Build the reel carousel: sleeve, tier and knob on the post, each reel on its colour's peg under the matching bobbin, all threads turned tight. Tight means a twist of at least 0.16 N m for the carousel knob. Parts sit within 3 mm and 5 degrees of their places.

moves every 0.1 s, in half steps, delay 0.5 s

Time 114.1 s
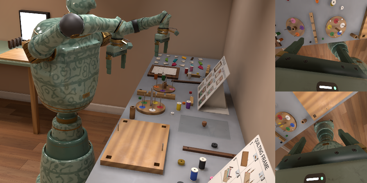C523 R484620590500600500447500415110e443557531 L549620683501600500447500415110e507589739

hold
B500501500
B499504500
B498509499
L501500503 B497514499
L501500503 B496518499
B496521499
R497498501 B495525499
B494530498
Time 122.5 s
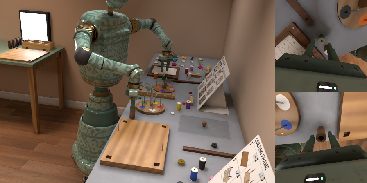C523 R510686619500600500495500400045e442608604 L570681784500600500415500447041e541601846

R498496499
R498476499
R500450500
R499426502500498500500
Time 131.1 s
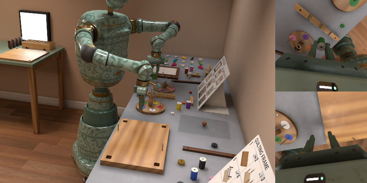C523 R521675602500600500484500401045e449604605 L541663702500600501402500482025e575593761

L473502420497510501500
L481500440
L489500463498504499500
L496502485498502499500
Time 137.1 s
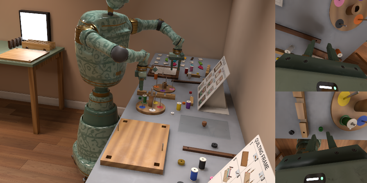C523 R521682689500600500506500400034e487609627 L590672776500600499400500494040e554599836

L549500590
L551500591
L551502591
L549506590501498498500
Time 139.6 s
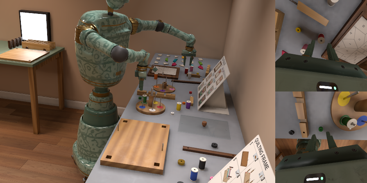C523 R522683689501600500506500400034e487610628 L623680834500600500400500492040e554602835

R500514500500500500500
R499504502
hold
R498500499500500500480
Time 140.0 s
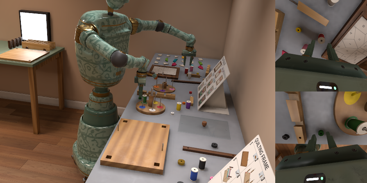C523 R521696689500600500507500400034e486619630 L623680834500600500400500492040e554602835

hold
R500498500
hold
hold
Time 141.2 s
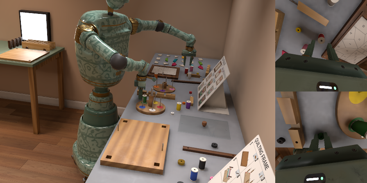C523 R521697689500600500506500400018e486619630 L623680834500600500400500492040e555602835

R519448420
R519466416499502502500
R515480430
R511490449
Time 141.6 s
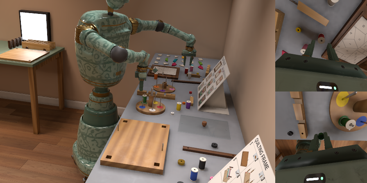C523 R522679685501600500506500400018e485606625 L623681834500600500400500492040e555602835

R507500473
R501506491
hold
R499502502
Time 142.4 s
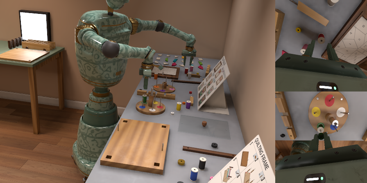C523 R527671665500600500505500400018e475600616 L623680834500600500400500492040e554602835

hold
R498512499e499520502 L498516499
R499526502e497526501 L498532499
R500528500 L498538499
R500524500 L498538499
R499518502 L500530500
R498514499 L500518500500500500481
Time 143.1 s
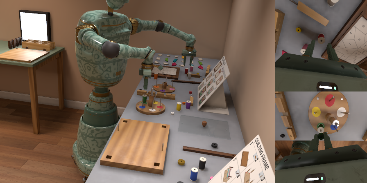C523 R527672665500600500505500400018e475602616 L623682833500600500400500492040e555602835

R498512499 L499508502
R498514499
R499516502 L498500499
R499516502
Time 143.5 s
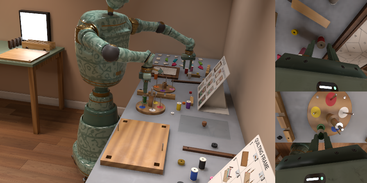C523 R527678665500600500505500400018e475606617 L623690833500600500400500492040e557605832

hold
R500502500
hold
hold
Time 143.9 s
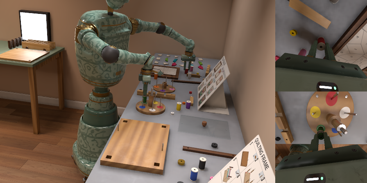C523 R527681665500600500505500400018e475608617 L623691833500600500400500492025e557605832

R498500499500500500515
hold
hold
hold
R505488503 L500488500
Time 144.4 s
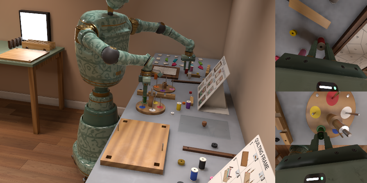C523 R527682665500600500505500400018e475609617 L623691833500600500400500492025e557605832

R512470511 L500466500
R529464525500498500500 L498440499500496500500
R551472543500494500500 L495422497500486500500
R568482557500492500500 L487418486500480500500
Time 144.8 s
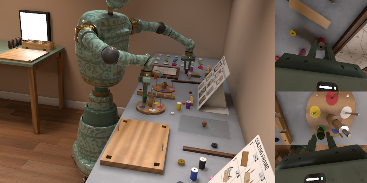C523 R527682665500600500505500400033e475609617 L623691833500600500400500492025e557605832

R574492561500490500500 L472424466499476502500
R571496559501490498500 L458438449499474502500
R564498554499492497500 L447456436499476502500
R552500544499492497500 L441472427499476502500
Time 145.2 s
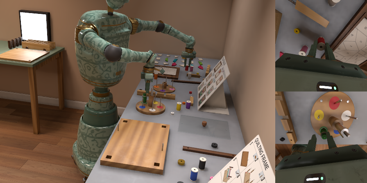C523 R534676670500600500507500400033e482605622 L623679833501600500401501487025e554601836

R537500531 L438486425499474502500
R522500518 L436494424499474502500
L437496422498474503500
L441500427498476503500e498504503
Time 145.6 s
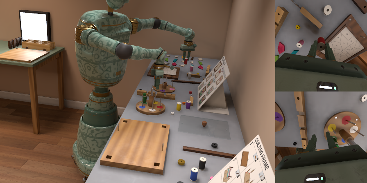C523 R549675683499600500514500401033e495606637 L615666823501600500405501470025e546597843

R500500500500500500500 L448504437499480502500e502506501
L460510453499484502500e504504498
L474514470499490502500
L486512485
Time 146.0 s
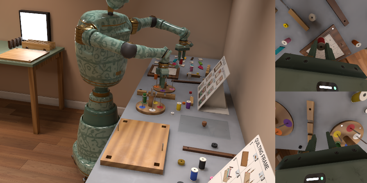C523 R555675688500600500516500401033e499607643 L601663806501600500413501452025e541596846

L495504494
hold
hold
hold
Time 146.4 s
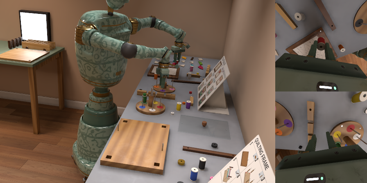C523 R555675688500600500516500401033e499607644 L593665796500600500419500441025e541596846

B502496503
B505489509
L498498496 B509482516
B513475522
B516469527
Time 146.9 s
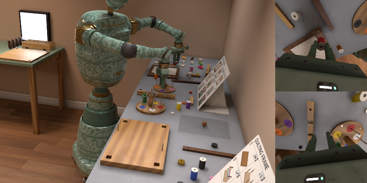C523 R555675688500600500516500401033e499607643 L592666795500600500419500441025e542597846

B519463533
B523457538
B526452541
B527449545
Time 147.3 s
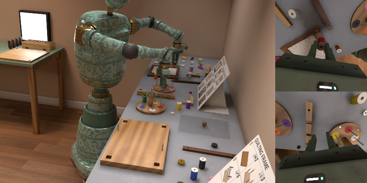C523 R556675684500600500520500402033e502607637 L588666793500600500422500438025e536597841

B529446548
B530444549
B531443550
B531443550
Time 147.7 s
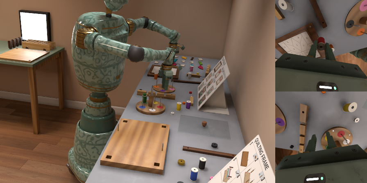C523 R560675676500600500531500405033e511607623 L579666788500600500429500429025e522597829

B530444549
B529446547
B527449545
B525453542
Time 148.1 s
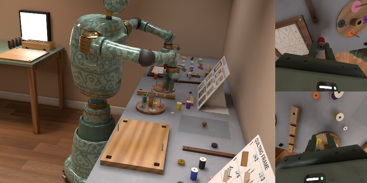C523 R566675665500600500545500411033e526607605 L568666778500600500441500419025e505597811

B523457537
B520462532
B516469527
B512476521
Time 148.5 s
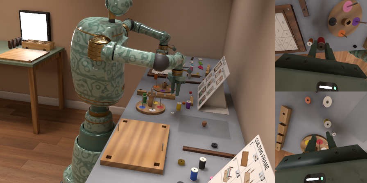C523 R574675655500600500558500418033e543607591 L560666768500600500453500412025e492597791

B509483515
B505490509
hold
hold
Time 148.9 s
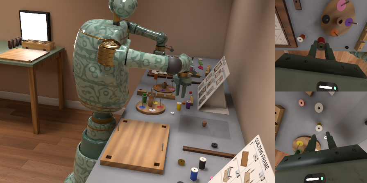C523 R580675649500600500566500425033e556607582 L554666760500600500462500407025e485597776

hold
hold
hold
hold
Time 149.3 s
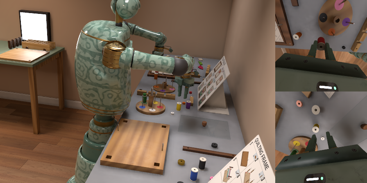C523 R582675648500600500568500427033e560607580 L553666757500600500465500406025e483597772

hold
R518500481500504500500 L498498474500504500500
R538500459500508500500 L499498448500508500500
R554500440500512500500 L499498424500510500500
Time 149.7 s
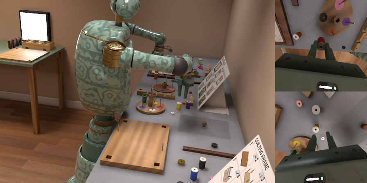C523 R582675648500600500568500427033e560607580 L553666758500600500465500406025e483597772

R563500430500514500500 L498498408500512500500
R568500426500516500500 L497498403500514500500
R570500424500516500500 L498498401499516502500
R566498429501514498500 L498498401499516502500
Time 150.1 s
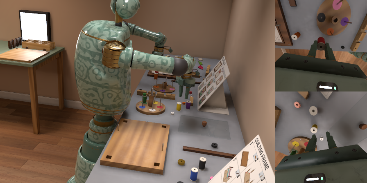C523 R586675644500600500566500425033e560607577 L553666752500600500463500407025e484597772

R561498437501514498500 L499498400498514499500
R545500453500510500500 L497496398498514499500
R528500471 L496496400499516502500e581512478
R513498485499502497500 L498498401500516500500e590508468
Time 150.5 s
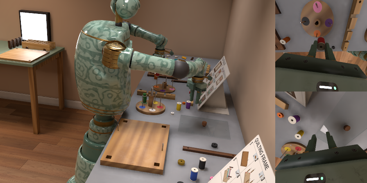C523 R601675628500600500557500418033e560608569 L552666732500600500453500412025e493598771

L498498401500514500500
L497498398497514501500
L499496400498516499500
L498498401500516500500
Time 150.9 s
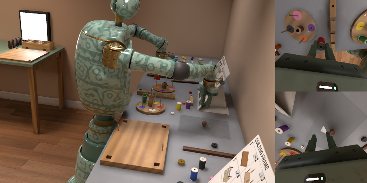C523 R611676617499600500551501414033e559609567 L552665709500600500443500418025e509602767

L498498401500514500500
L499498400498514499500
L498496401498516499500
L497498406497514501500
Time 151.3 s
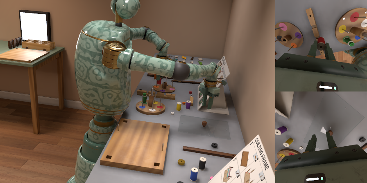C523 R612675616500600500550500413033e559609567 L551665687500600500434500425025e530604756

L499498414497512501500
L500498434498508499500
L499498453498506499500
L499500477
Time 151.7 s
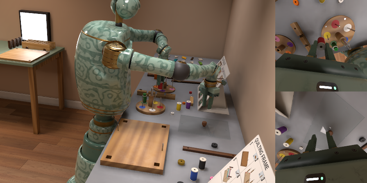C523 R612675616500600500550500413033e559609567 L551665665500600501426501433025e549605737

L499502494
L500502500500500500500
hold
hold
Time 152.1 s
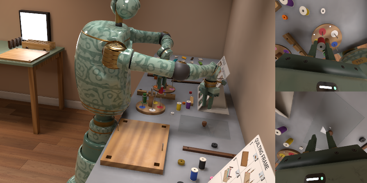C523 R612675616500600500550500414033e559609567 L550665650500600500421500438025e556604722

hold
hold
L501512503e495518504
L504524505
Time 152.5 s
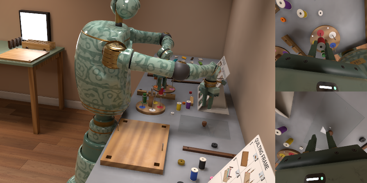C523 R612675616501600500550500414033e559609567 L550665649500600500421500438025e557605721

L502524504
L500520500
L498518499
L498520499
L497530501
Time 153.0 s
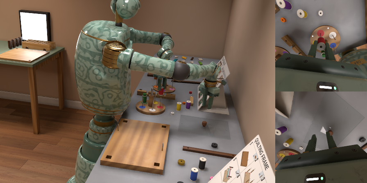C523 R612675616501600500550500414033e559608567 L551667649500600500421500438025e556608722

L500542500
R500500500 L500550500
L499550502
L499538502
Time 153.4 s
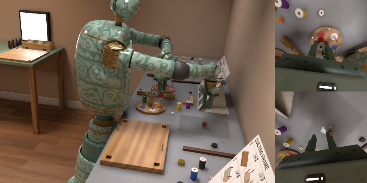C523 R612675616501600500550500414033e559608567 L551672649500600500421500438025e555611722

L497526501
L498514499
hold
hold
